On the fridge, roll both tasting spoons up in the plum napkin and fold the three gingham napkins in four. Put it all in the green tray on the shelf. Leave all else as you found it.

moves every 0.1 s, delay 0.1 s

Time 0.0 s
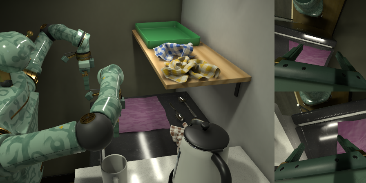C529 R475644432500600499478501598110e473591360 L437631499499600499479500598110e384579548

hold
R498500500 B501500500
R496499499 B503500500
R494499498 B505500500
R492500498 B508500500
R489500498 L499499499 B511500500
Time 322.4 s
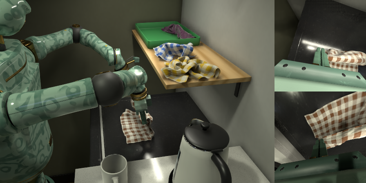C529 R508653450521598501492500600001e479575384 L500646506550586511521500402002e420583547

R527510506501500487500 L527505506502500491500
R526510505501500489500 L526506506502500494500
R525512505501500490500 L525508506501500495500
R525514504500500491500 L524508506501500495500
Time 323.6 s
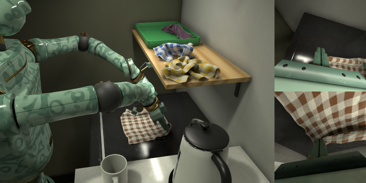C529 R529664455547588503492500600001e476586392 L521653511563576514522499402002e429590540

R496497498500500502500 L496495500
R491493497500500504500 L491490500
R486489496499500506500 L486485499501500501500e492488507
R483488495499500507500 L483483497
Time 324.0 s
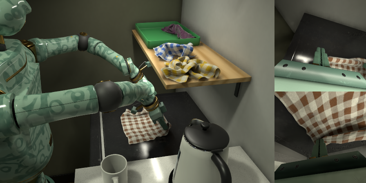C529 R527662455544590504492500600001e477583390 L519651510563576514522499402002e427588542

R481489495499501509500 L481484497500500502500
R480492495499501510500 L480488497499500503500
R480495494498500510500 L479491497499500504500
R479498493498500511500 L477493496500500505500
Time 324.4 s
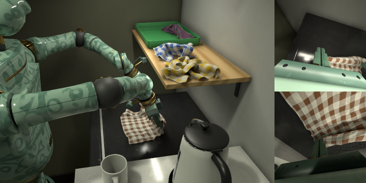C529 R520658453533594503492500600001e478579388 L512645509561578513522499402002e423584545

R478499493498500512500 L475495496499500507500
R477500493499500512500 L473496495498500509500
R477500493499500513500 L473497496498500510500
R477500493498500514500 L473499495498500511500
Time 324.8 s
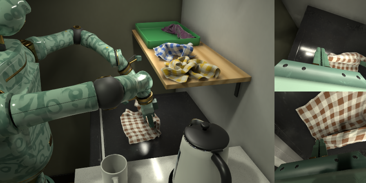C529 R510658451517598502492499600001e479579385 L501643507553584511522499402003e419581547

R478501492498500514500 L475501496498500511500
R479502492498500513500 L476504496498500511500
R480505493498500514500 L478509497499500510500
R481507493498500514500 L479513497499501510500
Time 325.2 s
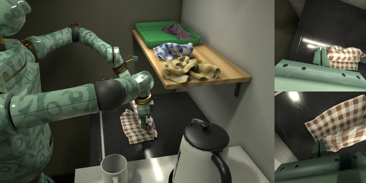C529 R502658449498600501492499600001e479580384 L492645505540591508522499403003e418580548

R482508493498500514500 L481518497498501509500
R483508493498500514500 L483520497498500508500
R483509494498500514500 L484521497499500508500e502503499
R485509495498500513500 L486520498499501507500
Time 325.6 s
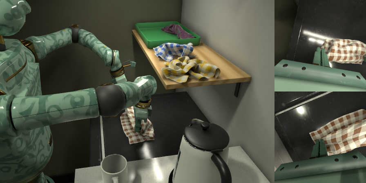C529 R494661447478598499492499600001e479585384 L484652503529596506522499403002e418582548

R488508496498500512500 L490518498499501505500
R490508496498500510500 L492517499500500504500
R493506497499500508500 L494514500500500503500
R495504498499500505500 L496510500500500502500
